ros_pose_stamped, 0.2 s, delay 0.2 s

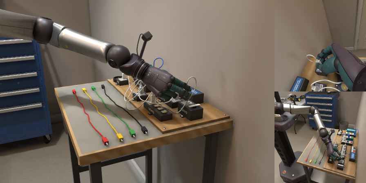R 700 -191 912, 83 -7 -55, -7 -100 2, 4, tips 15 37 124, 24 56 126, 6 56 125, -10 43 56, -22 42 51. Base. Camera 265 -842 1190, 36 87 -34, 92 -39 -2
pose: {position: {x: 0.6999, y: -0.1910, z: 0.9122}, orientation: {x: 0.881, y: -0.025, z: 0.472, w: 0.025}}
gripper: {position: 0.0044}
thumb: {thumb_x: 0.0153, thumb_y: 0.0367, thumb_z: 0.1238}
index: {index_x: 0.0238, index_y: 0.0561, index_z: 0.1256}
middle: {middle_x: 0.0061, middle_y: 0.0563, middle_z: 0.1252}
ring: {ring_x: -0.0101, ring_y: 0.0434, ring_z: 0.0558}
little: {little_x: -0.0219, little_y: 0.0416, little_z: 0.0509}
base: {forward: 0.0000, left: 0.0000, turn_left: 0.000}

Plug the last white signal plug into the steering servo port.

pose: {position: {x: 0.7137, y: -0.1901, z: 0.9006}, orientation: {x: 0.874, y: -0.019, z: 0.484, w: 0.022}}
gripper: {position: 0.0000}
thumb: {thumb_x: 0.0174, thumb_y: 0.0580, thumb_z: 0.1160}
index: {index_x: 0.0214, index_y: 0.0450, index_z: 0.1211}
middle: {middle_x: 0.0056, middle_y: 0.0466, middle_z: 0.1206}
ring: {ring_x: -0.0102, ring_y: 0.0437, ring_z: 0.0556}
little: {little_x: -0.0215, little_y: 0.0415, little_z: 0.0512}
base: {forward: 0.0000, left: -0.0001, turn_left: 0.000}
